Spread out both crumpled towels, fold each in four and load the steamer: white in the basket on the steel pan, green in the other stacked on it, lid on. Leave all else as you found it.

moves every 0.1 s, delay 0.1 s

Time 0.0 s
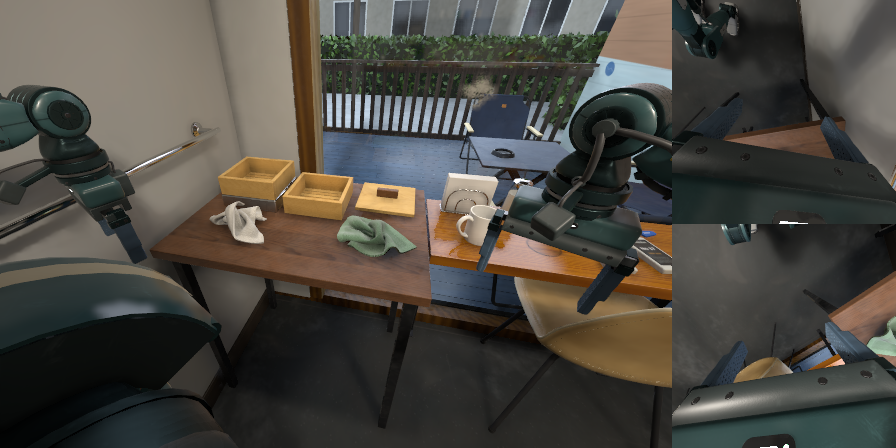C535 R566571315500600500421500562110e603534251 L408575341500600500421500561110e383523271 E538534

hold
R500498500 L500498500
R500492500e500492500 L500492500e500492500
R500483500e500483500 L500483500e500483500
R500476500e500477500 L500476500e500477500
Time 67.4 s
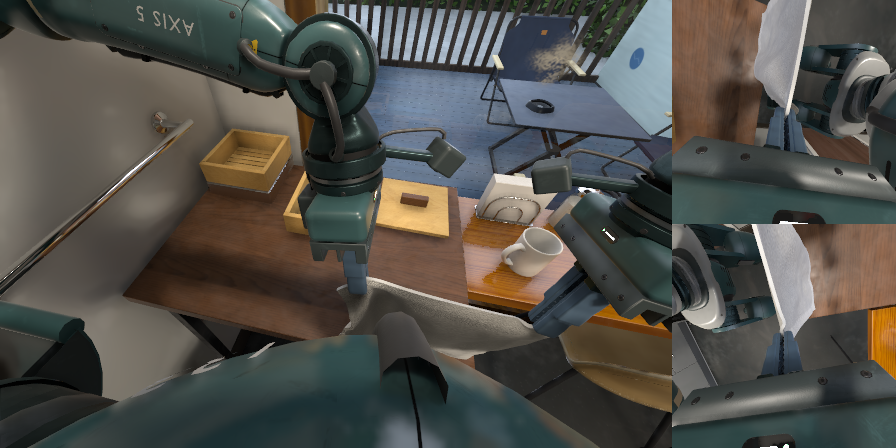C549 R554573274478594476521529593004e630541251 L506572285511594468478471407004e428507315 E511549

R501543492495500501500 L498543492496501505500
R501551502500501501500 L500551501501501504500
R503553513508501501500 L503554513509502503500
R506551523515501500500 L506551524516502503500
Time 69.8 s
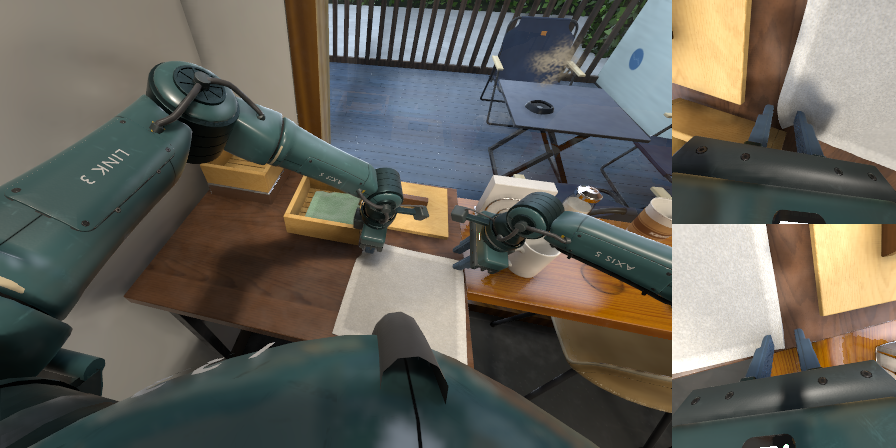C549 R569632339482595525521478595030e619564262 L520632350501598522478521405031e460537322 E511549

hold
R498494496500501500504 L499495496500500500504
R497487491 L497488491
R494478481 L493477481499501499500
R491472470499501500500 L490472471498501498500
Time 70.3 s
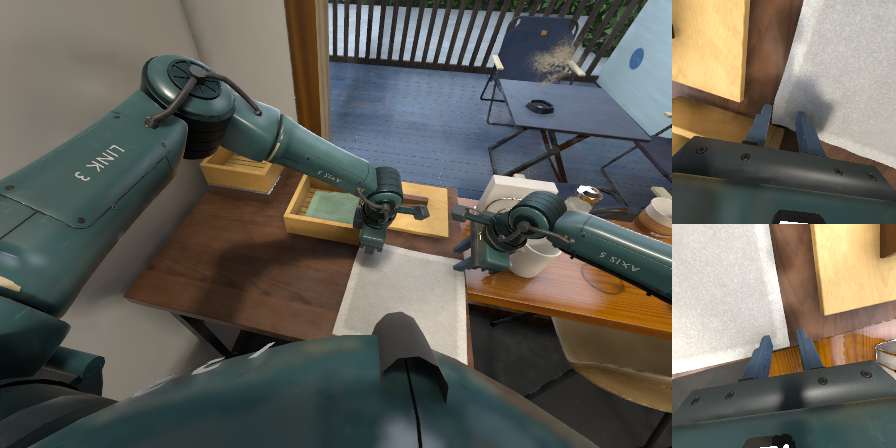C549 R569629337482595526522478595034e620563261 L520630349501598522478521405035e459535322 E511549

R487475460497502499500 L487475461497502496500
R486482454496502499500 L485482454496502496500
R485490450496502499500 L483489451495503495500e476485498
R484495448495503499500 L483495450494503495500e478489498
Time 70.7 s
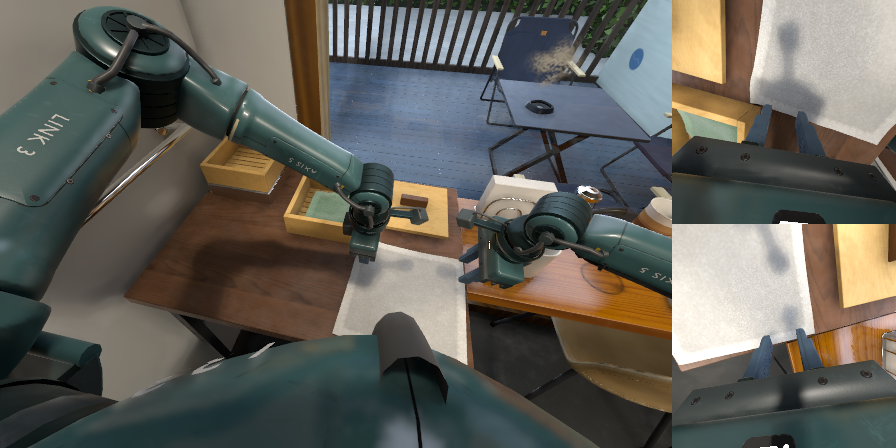C549 R564619319484596523524481595034e627559253 L514619331507598517476518405035e447524322 E511549

R484502448495503499500 L483501449494503495500e480497499
R484506450495503499500 L484506450494503495500e484502500
R485513452495502499500 L485512453494503496500
R486516457497502499500 L486515458496502497500
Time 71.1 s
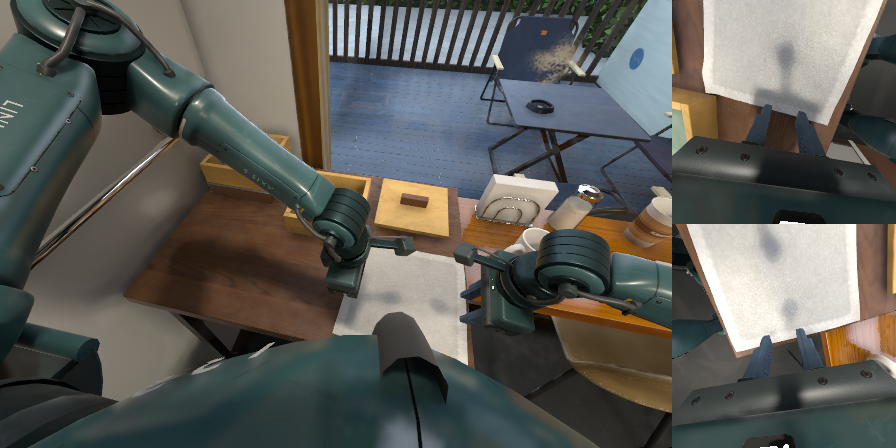C549 R558619300487597518527486595034e628559248 L508619313515598510474514405035e441522322 E511549

R489519465498501500500 L489519466497502498500
R492520474 L491520474
R496517483499500500500 L495517483
R497512491 L498512490
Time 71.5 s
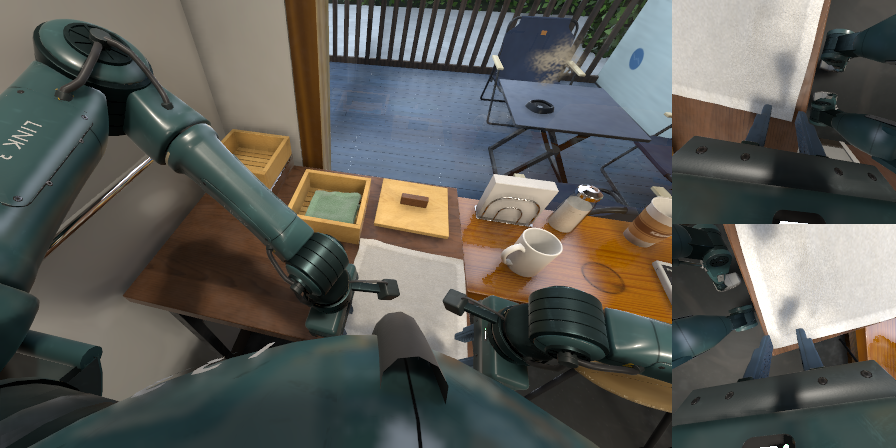C549 R553627285487598515529489595034e628563245 L504626298518598506471511405035e439530323 E511549

R498506496 L499507497
L499502500
hold
hold
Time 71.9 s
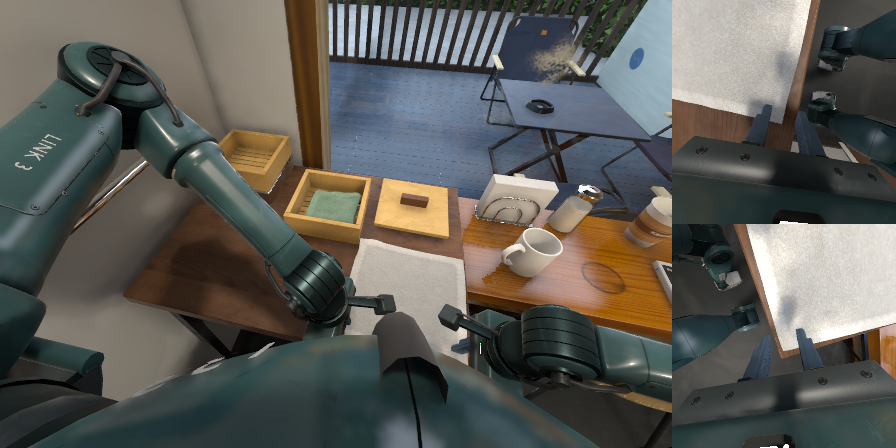C549 R552630283488598515529489595034e628565244 L503630296518598505471510405035e440533323 E511549

R501501501499500500500 L500501500
R502504500497500501500 L502504503
R503508500495500501500 L504508506
R503510500496500501500 L503510505
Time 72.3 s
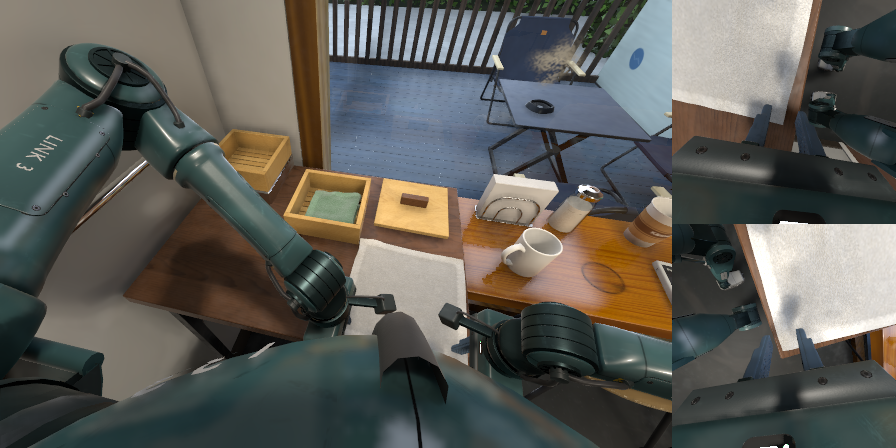C549 R553631283487598512529492595034e628565244 L503631296518598506472510405035e440534323 E511549

R501509500 L501510502500500499500
R499506500 L501507500
R499504500 L501505500
L500504500
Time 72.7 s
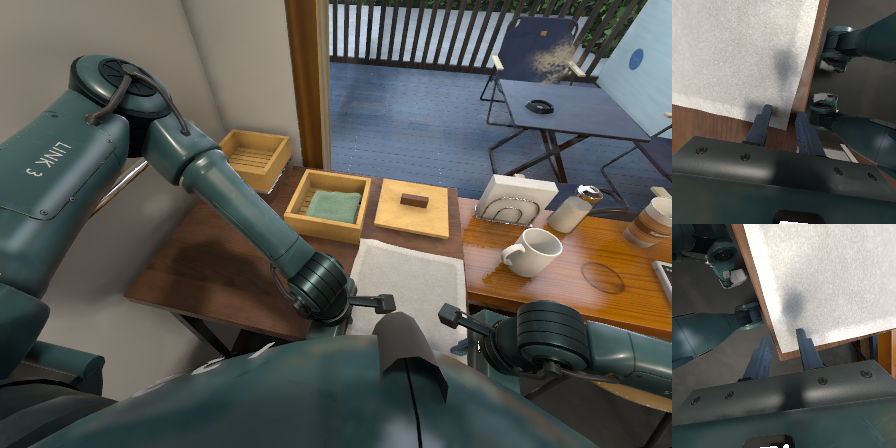C549 R553634283486599511529494595034e627566244 L504633298518598505471511405034e440536324 E511549

R500503500499500500489 L500503500500500500489
R501502502 L501502502
R502502504499500500480 L502502505500500500479
R502502505 L503501508
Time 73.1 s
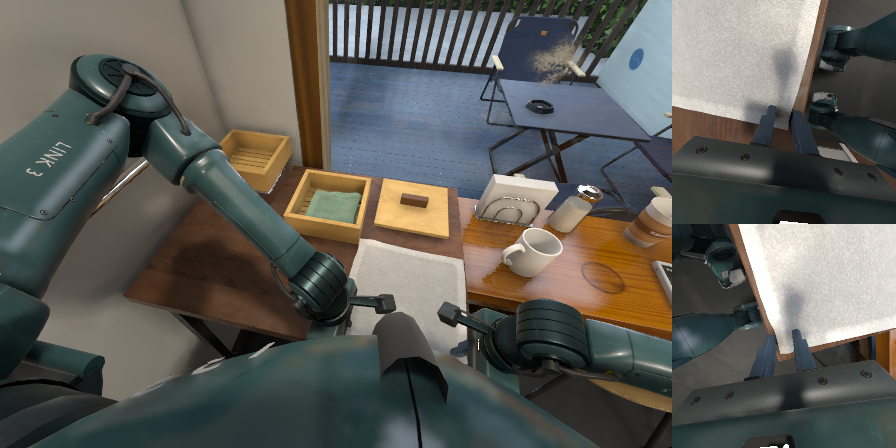C549 R554633284487599511529494595015e627565244 L504633298518598505471510405015e440536323 E511549

R502503505499500500492 L502501507500500500492
R502503505500500500494 L501501506500500500494
R502502503 L501502504
hold
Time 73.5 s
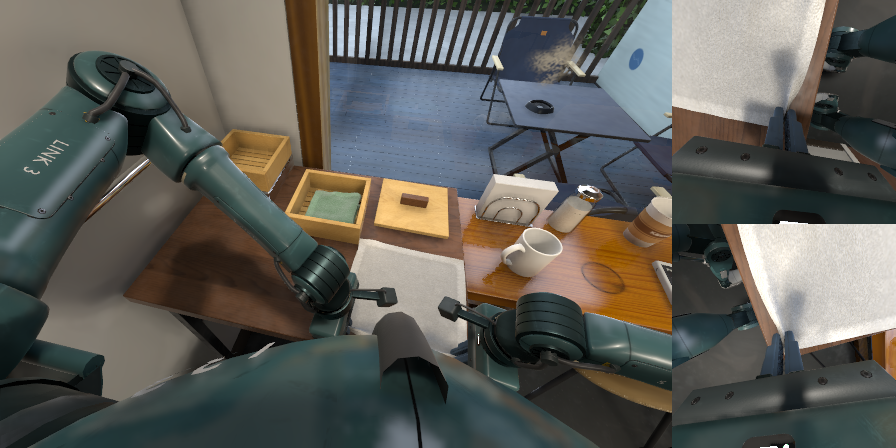C549 R554633286487599510529494596005e627565245 L505633300518598505471510405005e440535324 E511549

R501502502
R501502502499500500490 L500502502500500500490
hold
R500502501500500500500
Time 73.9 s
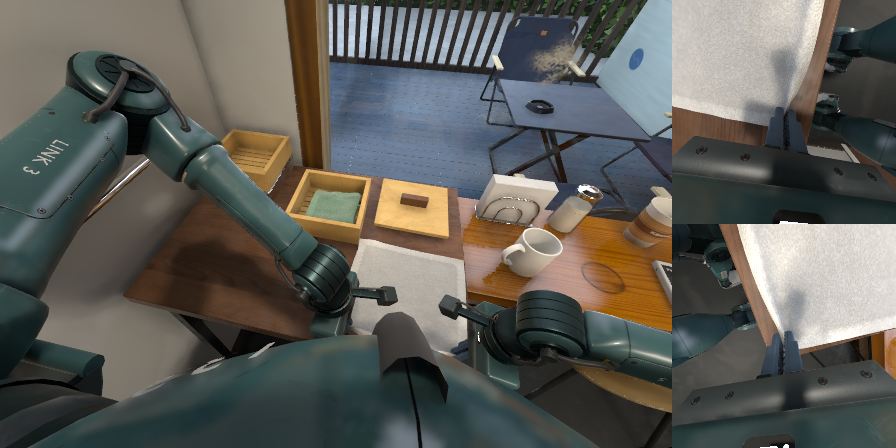C549 R554633286486599510529495596004e627565245 L505633301518598505471510405004e440535323 E511549

L500502501
hold
R501501501 L500501502
R501496504501500500500 L501496504501499501500
R503489509502499500500 L502488509502498502500
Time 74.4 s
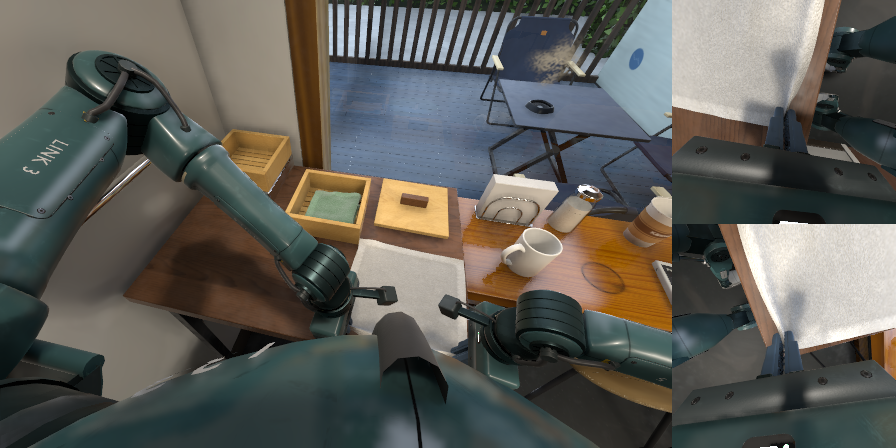C549 R555633286486599510529494596004e627565245 L505633301518598505471510405004e440535323 E511549

R505477517504498501500 L504476516502498504500
R507467523505498501500 L506466523503498506500
R508461529505499502500 L508462529504498508500
R509462533504499502500 L509462532504498508500
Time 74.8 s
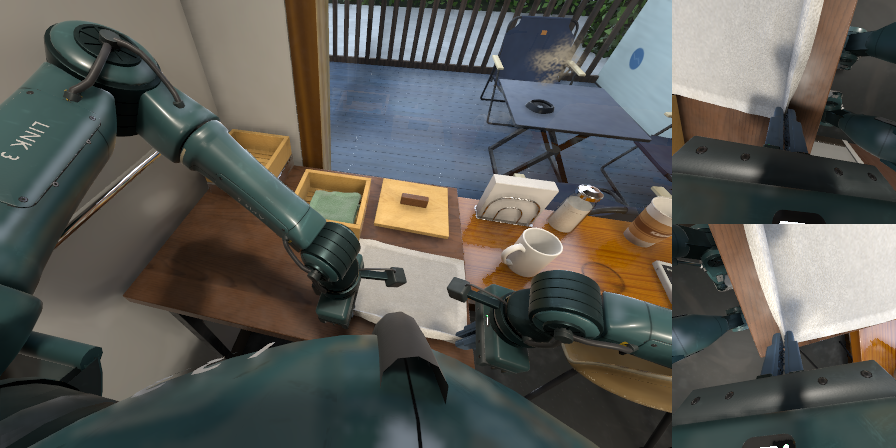C549 R556624292485598514527490596004e628561245 L506624307513599508473512404004e441527323 E511549

R511469539502499502500 L511469537503499507500
R512480543502500502500 L512480542503499506500e512488497
R513499545502500502500 L512499544503499504500e515501500
R513516544502500501500 L512515543503500502500
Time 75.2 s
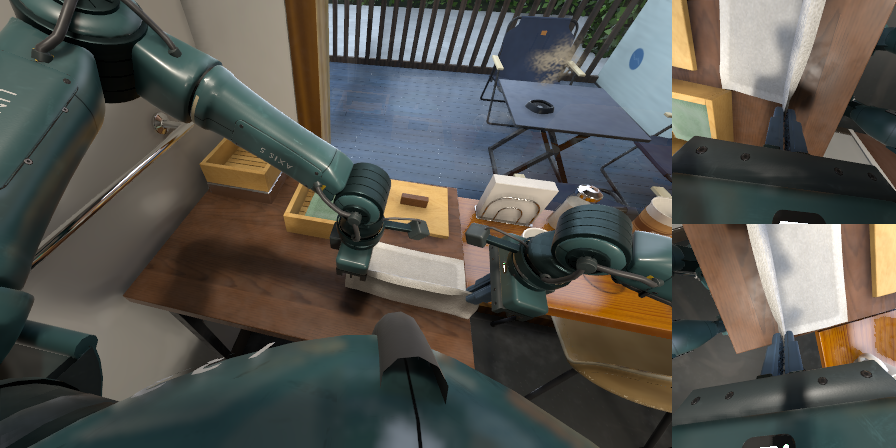C549 R561611310481597518527487595004e628557251 L512611324502599513474513404004e447519321 E511549

R511526540502500500500 L511526539502500501500
R510530534 L510529535
R509531528502500499500 L508530528502500500500
R507529523 L507529523
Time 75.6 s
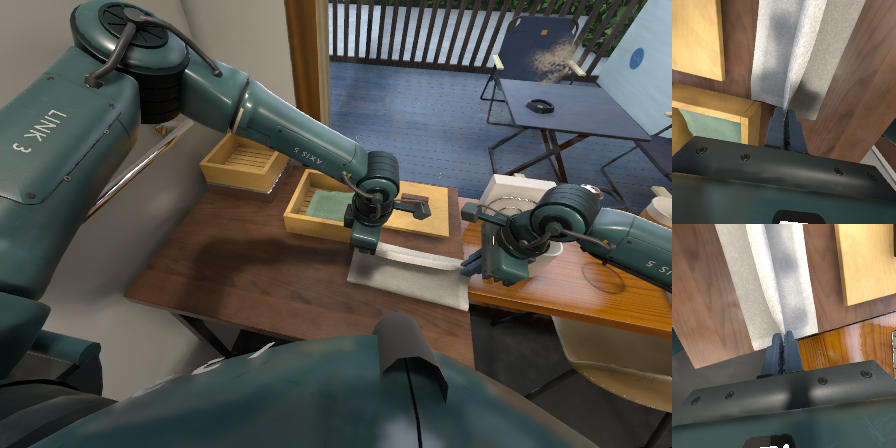C549 R565621326481596520527486595004e623562257 L516621340500599515474515405004e453529323 E511549

R505523518 L505524518
R504515514501500500526 L504516514501500499526
R503507509 L502507508
L501501504
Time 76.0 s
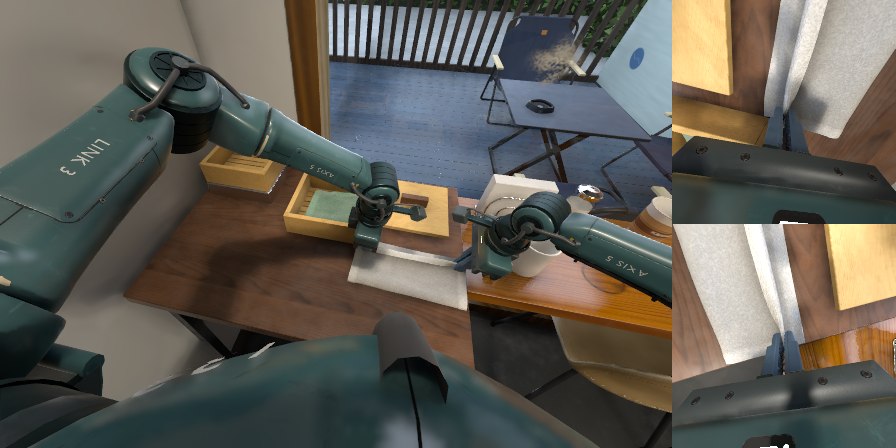C549 R567629333481596521527485595008e621565260 L517629346500599516474516405011e456535323 E511549

hold
hold
R500500500
hold
hold
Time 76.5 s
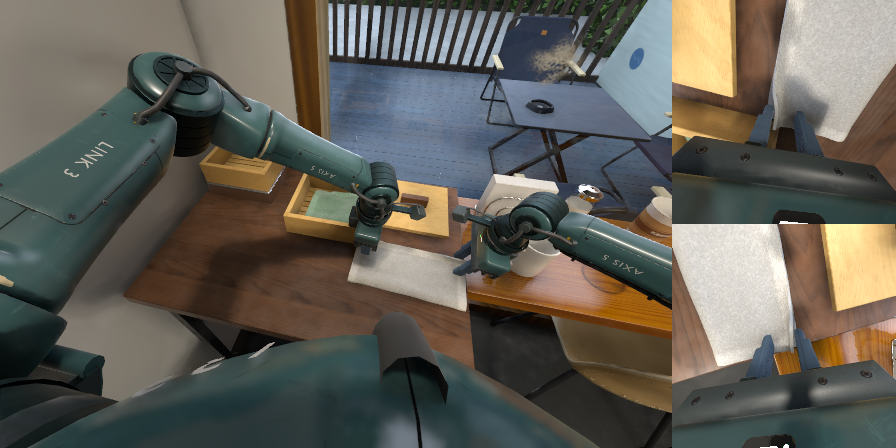C549 R568630334481596521527484595030e620565260 L518629347501599517474517405030e456535323 E511549

hold
R500495500500499500508 L498493500500501500510
R500488499500498500500 L497484499500502501500
R500476498500495499500 L493470498500504501500
R500468497500491498500 L490460496499507501500
R500467496500484497500e505482503 L482459495499513502500
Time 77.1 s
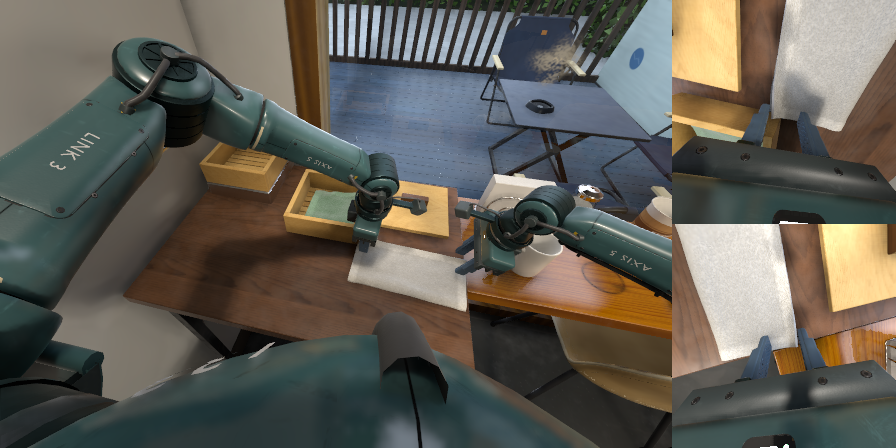C549 R568625333481596520524484596038e621563260 L516623347500599517471516406040e453531323 E511549

R500472495500478496500 L477466493499519503500
R500481494500473496500 L474478492498524504500e473481496
R499489494500469495500 L474488492498526505500
R500495494500468495500 L474495492499527505500
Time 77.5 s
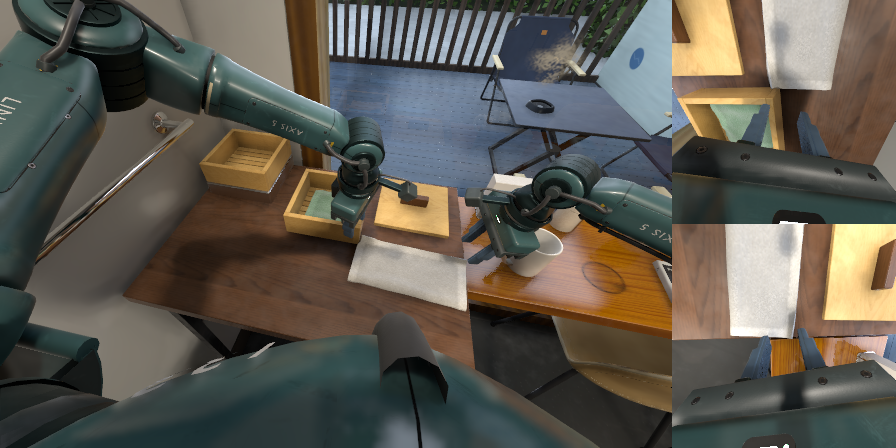C549 R568612331480597514488483598038e623556262 L506608344501599515443513419040e440519321 E511549

R500498494501468495500 L475497493499527504500
R500499494502468496500 L475499493499527504500
R500500494503468496500 L475500492500527505500
R500501494503468496500 L476501492501527505500
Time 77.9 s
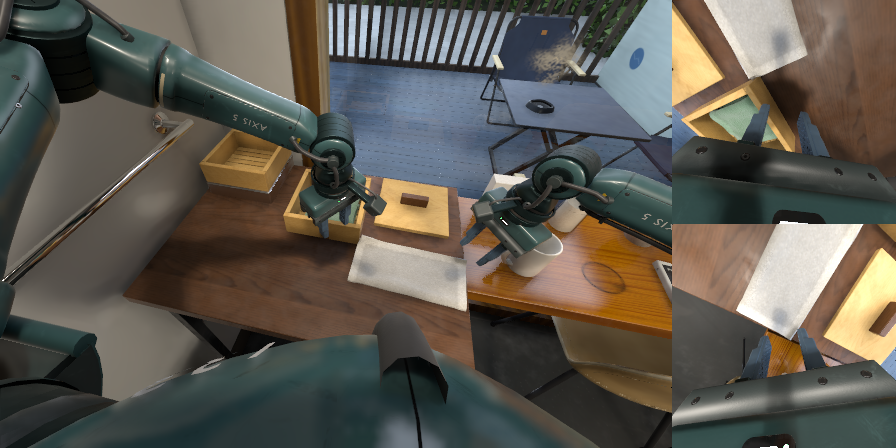C549 R568612328482598507445484582038e622555263 L496607340501599514416508446040e429518319 E511549

R500502494503468496500 L478502493501527505500
R500504495504468497500 L478504493501527504500e483497494
R500507495504469498500 L477507493502526504500e481499494
R500513494503475498500 L476511493502521503500e475510494
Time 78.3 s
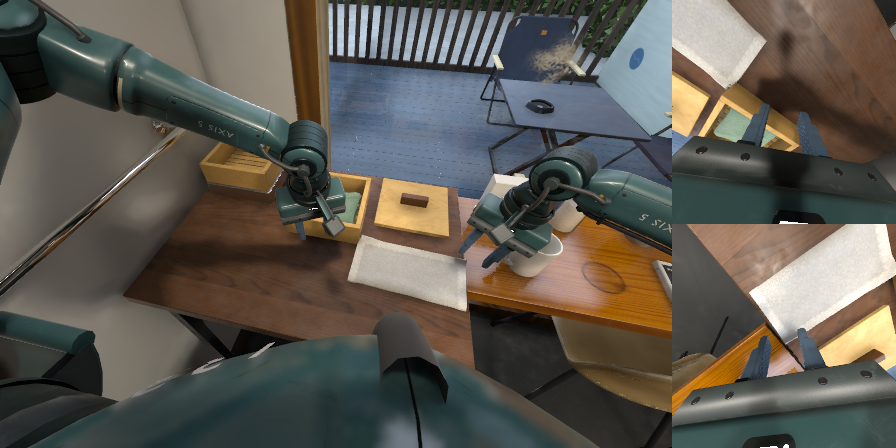C549 R568613326484599505413484547038e622555263 L486608337500599516402503483040e421517317 E511549

R500520494503482498500 L475517492501515502500e473519494
R500528495501490499500 L480521494500508501500e479523496
R500530497 L488521496e488523499
R500524499500500500500 L495517498e496517501
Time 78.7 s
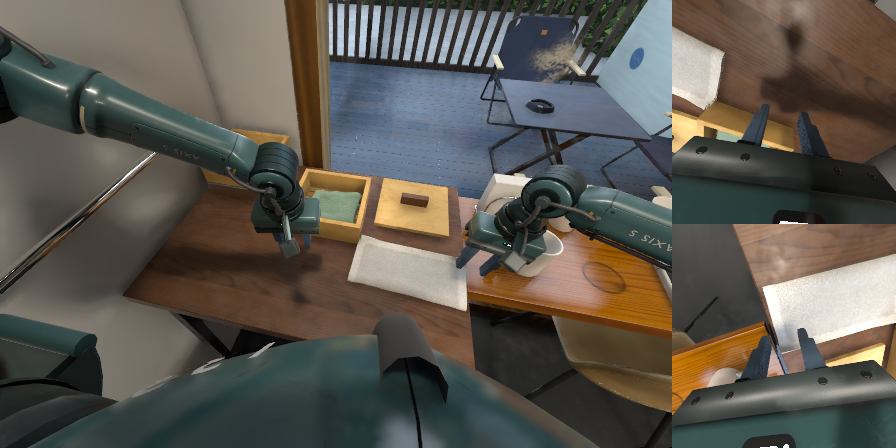C549 R568622324485599504405485526038e622558262 L477615334501599517400500502040e412526315 E511549

R500516499 L497512499e499508501
R500507499 Le499504500
hold
R500500501 L500500500
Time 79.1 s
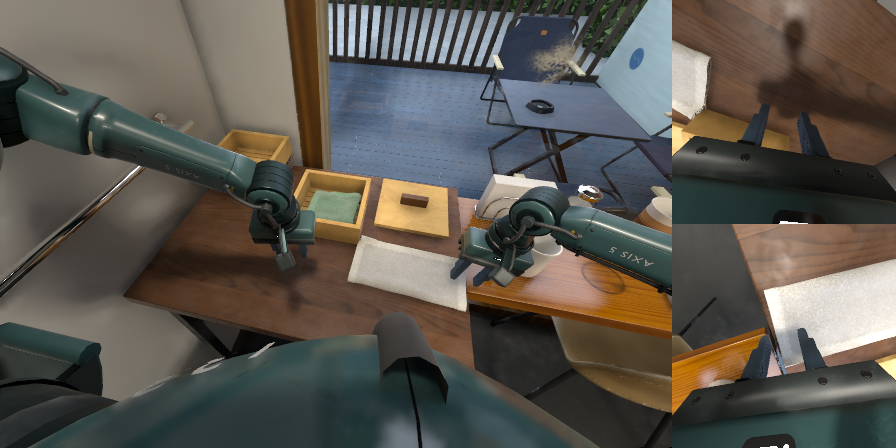C549 R568628323485599504405485527038e621560262 L476619334500599517400500501040e412528315 E511549

hold
R500501500
R501506501499500496500
R502511502498500493500
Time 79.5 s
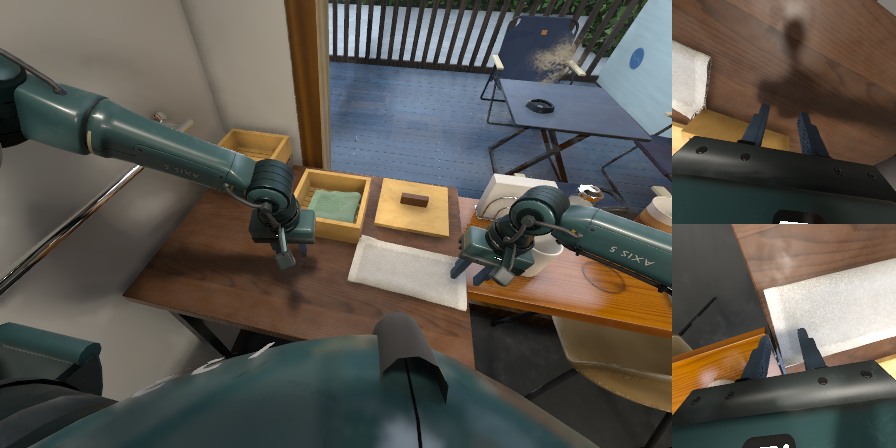C549 R568628324485599504405485527038e621560262 L476619334500599517400500501040e412528315 E511549

R501514502
R500514501
R500510499 L500500500
R500505499
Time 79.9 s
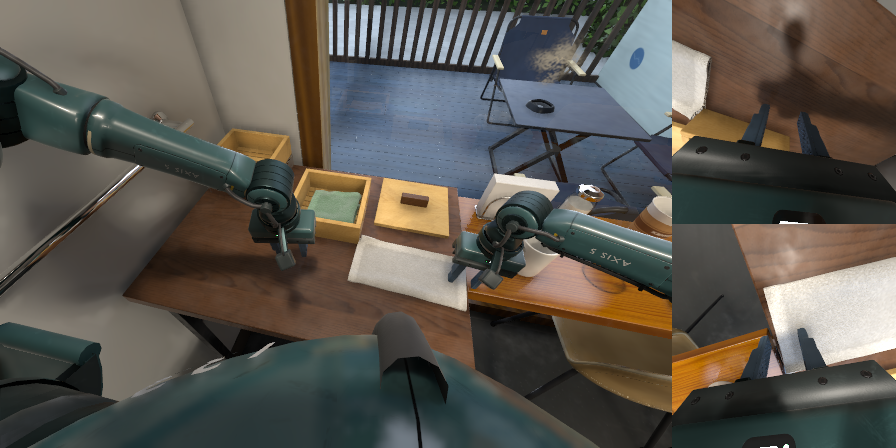C549 R568633324491600503404491527038e619562265 L476619334500599517400500501040e412528315 E511549

hold
R500503499499500499491
R498503500
R496503500499500499483
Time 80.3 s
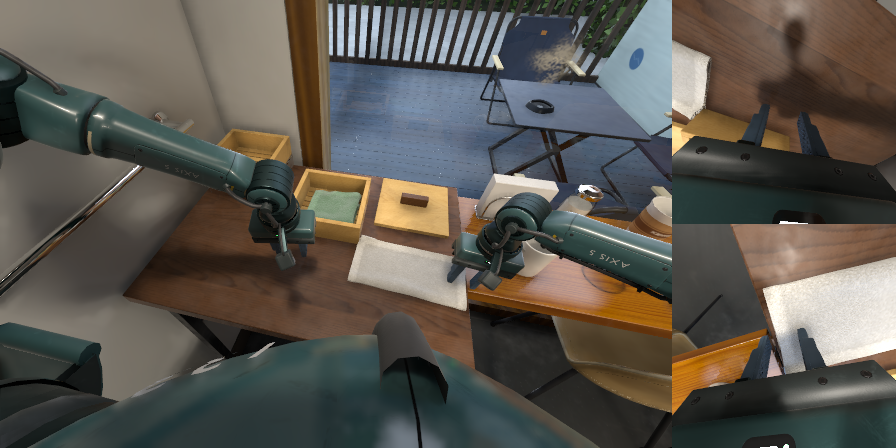C549 R568633324491600503404490527037e619562265 L476619334500599517400500501040e412528315 E511549

R497503500
R497503500500500499490
R495503501
R496503500499500500494
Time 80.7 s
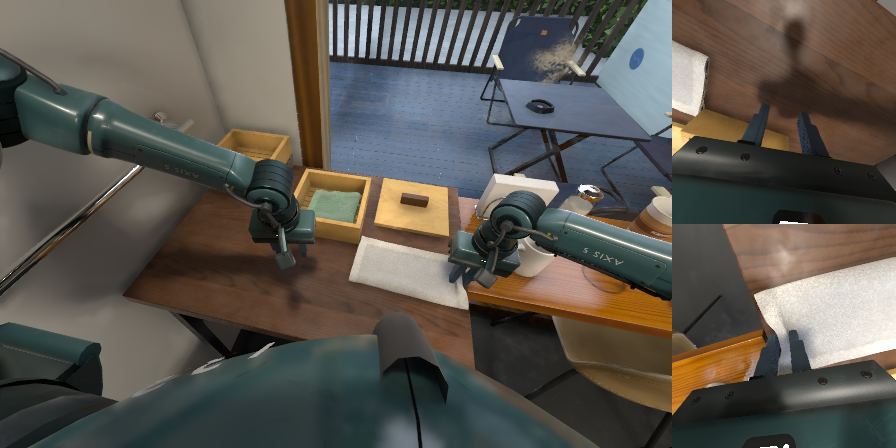C549 R566632325492600503404491527013e618562266 L476619334500599517400500501040e412528315 E511549

R496503500499500500494
R497503500500500500495
R498503500500500500495
R499503499500500500495
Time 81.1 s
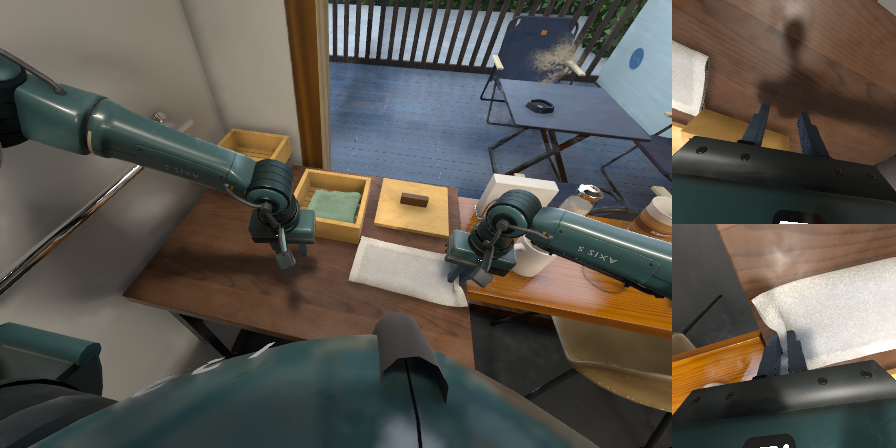C549 R565632325492600503404491527011e617562267 L476619334500599517400500501040e412528315 E511549

hold
hold
R503503498
R507501497
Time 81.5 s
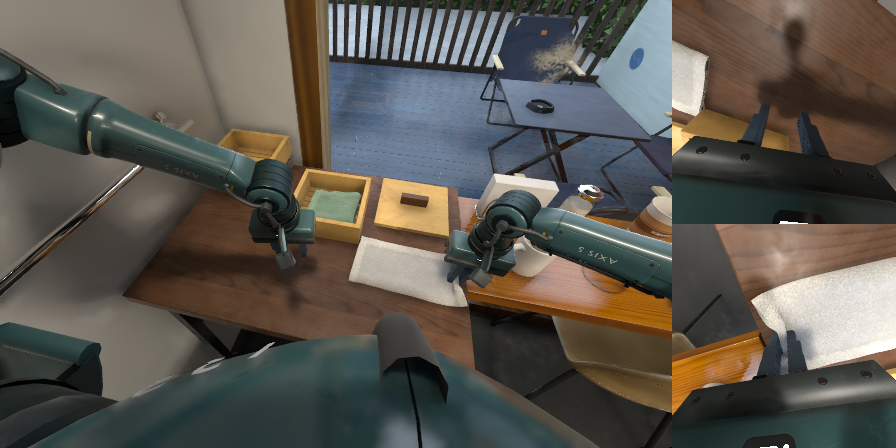C549 R565632325492600503404491527011e617562267 L476619334500599517400500501040e412528315 E511549

R510495496
R507486498
R492475503
R475466507500500501500
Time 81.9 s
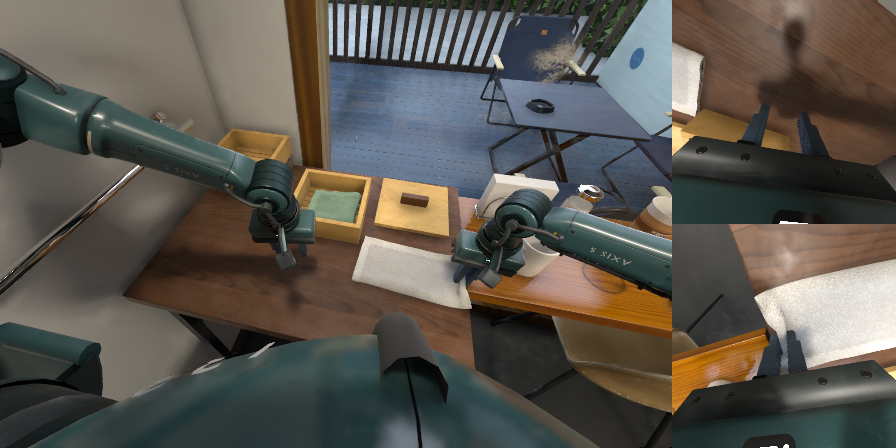C549 R567629324492600503404491527011e619560266 L476619334500599517400500501040e411528315 E511549

R465463510500500502500
R463465510500500503500
R460473511501500503500
R456484512501500504500
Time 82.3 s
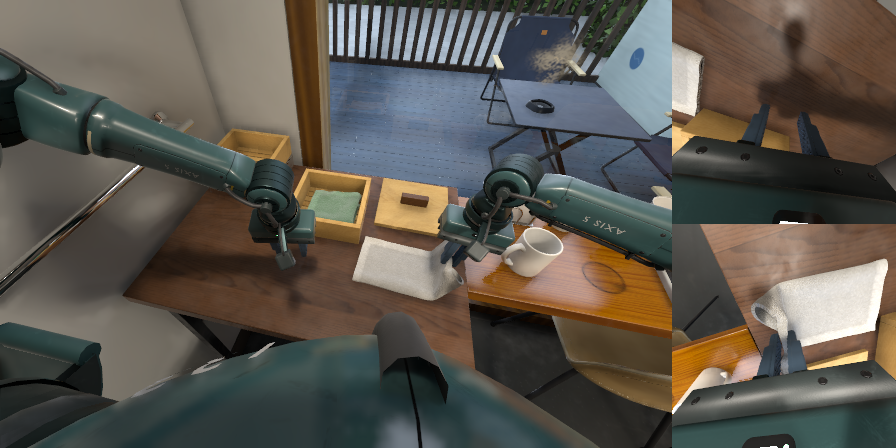C549 R553614328489599503404488527011e613557275 L476619334500599517400500501040e412528315 E511549

R454499513501500504500
R455513513501500503500
R459522511501500502500
R464525510
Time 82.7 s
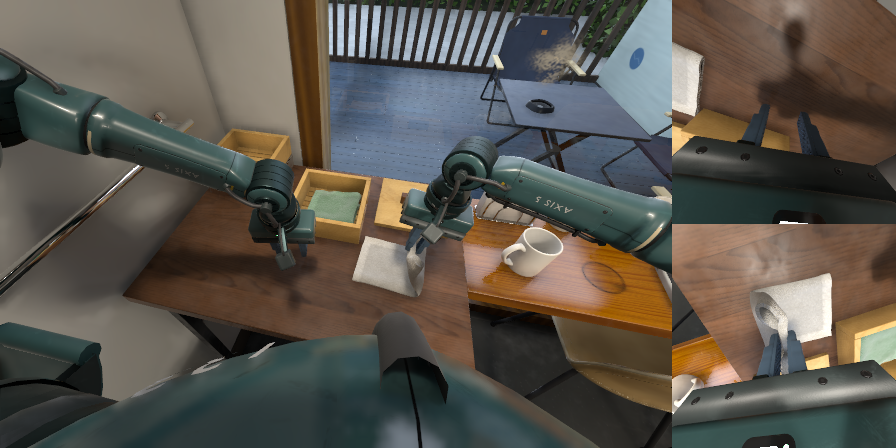C549 R534615333484599504405484527011e600560284 L476619334500599517400500501040e412528315 E511549

R471527508
R476527506
R484521505
R490514503500500500524
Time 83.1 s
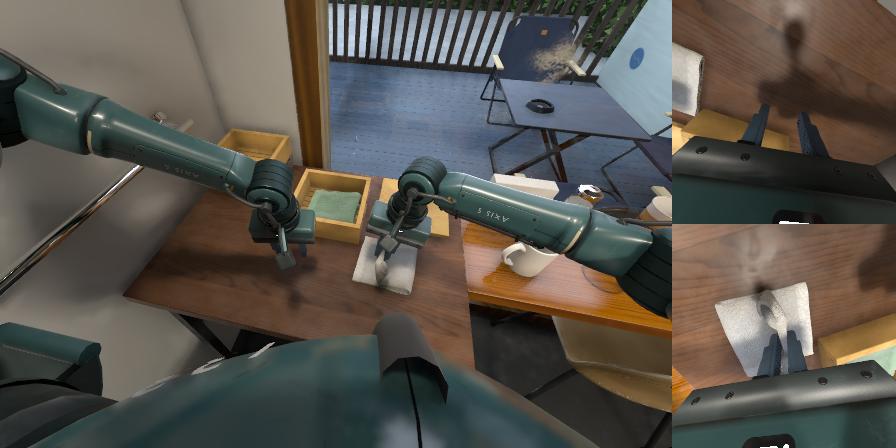C549 R523625336484599505405483527011e592565288 L476619334500599517400500501040e412528315 E511549

R495507501
hold
hold
hold
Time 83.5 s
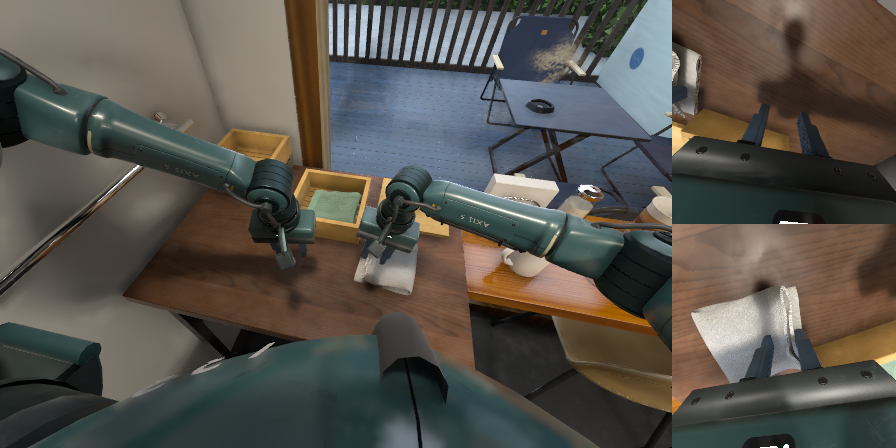C549 R521628337484599505405483527034e589566288 L476619334500599517400500501040e412528315 E511549

hold
R501493500
R503484499 L501499500500500500512
R509472496 L504496499
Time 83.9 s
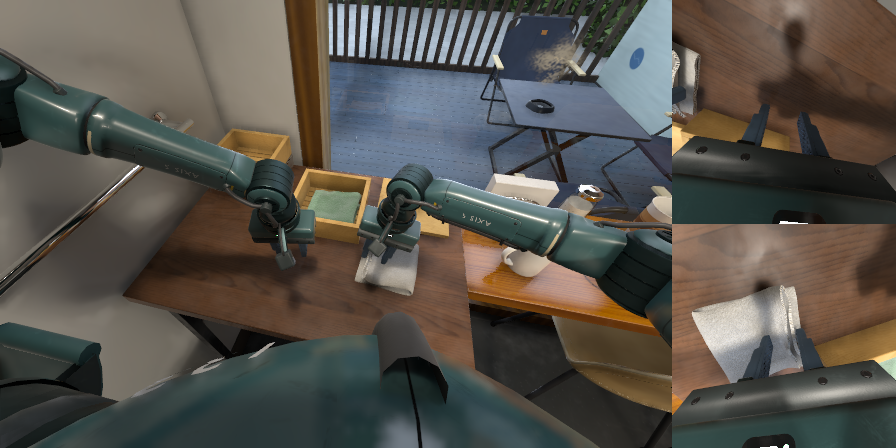C549 R521625336484599505405483527035e590565288 L476619334500599517400500501042e412528315 E511549

R518465491 L509491498501500501500
R529467484500500499500 L520482496501500502500
R537474477499500498500 L529477494500500502500
R542483473498500497500 L535480492500501503500
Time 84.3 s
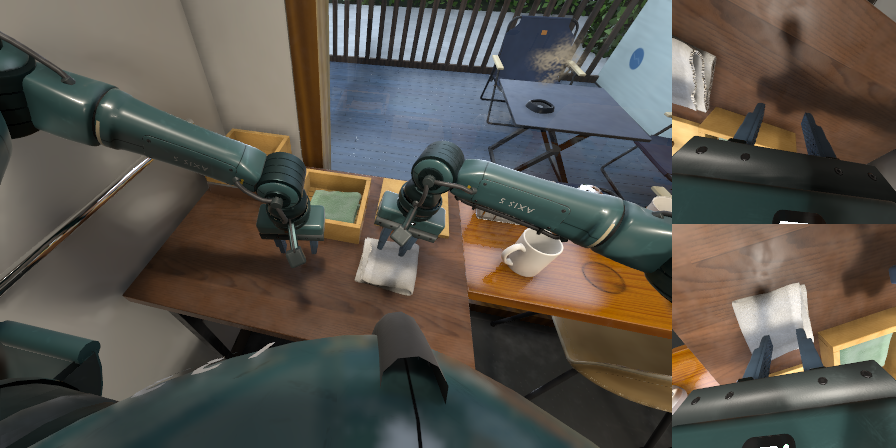C549 R532612330485599505405484527035e602559284 L484613333499598518400498501052e418525317 E511549

R544489471498501496500 L535487492500500503500
R545493471499501496500 L536492492500500503500e541493509
R546494471499501496500 L536495493500500503500
R546493471498500495500 L536498493501500504500
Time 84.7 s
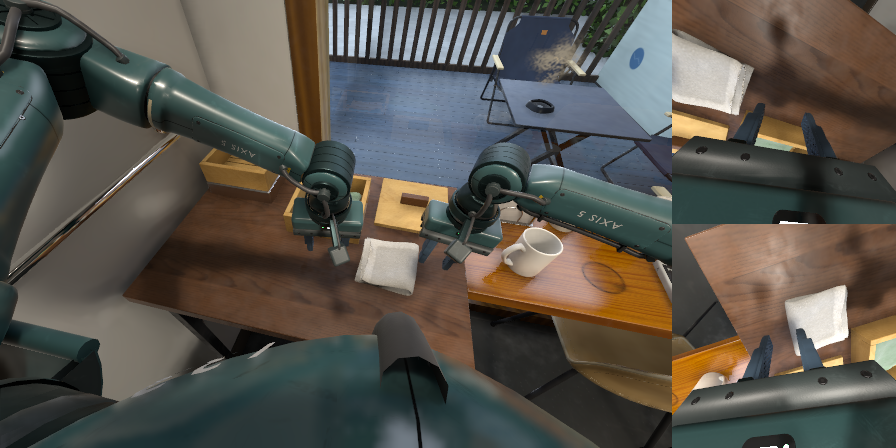C549 R548609320490599504405489528035e613556275 L497609330495598518400494502052e430523320 E511549

R545490472498500495500 L536503492500500504500
R544487473498501495500 L535508492500500504500
R543487473498501496500 L534513493500501503500
R541493474498501497500 L532515493501501502500
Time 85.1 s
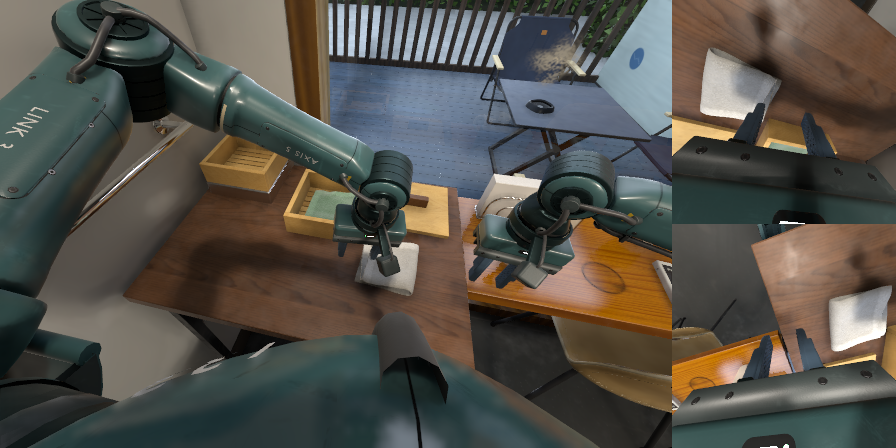C549 R569604307497600502404497529035e627550256 L513611327488598518401488502052e453526322 E511549

R537500476499500498500 L529517494
R530509480499500498500 L524517495500500501500
R523515485 L519517497
R515515491 L512513498
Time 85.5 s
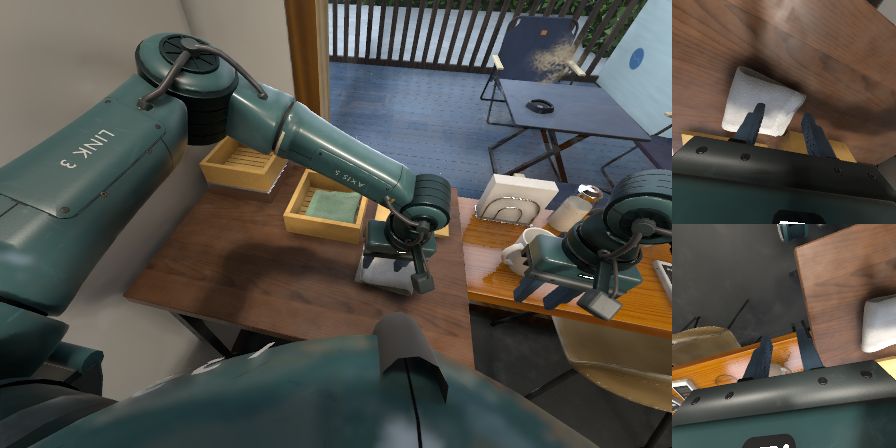C549 R582606299499600501404499529035e632548244 L523618325486597518401486502052e462531321 E511549

R509511495 L507509499
R504506498
hold
L500500500
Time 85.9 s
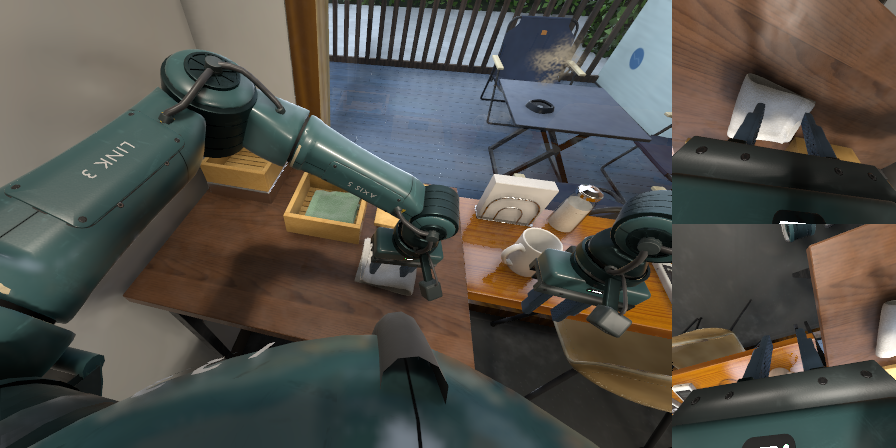C549 R585610297500600500404500529035e633548239 L526621324487597518401486502052e467534320 E511549

R500500500
B500500499
B505502489
B513507471
B522511454
B527513445
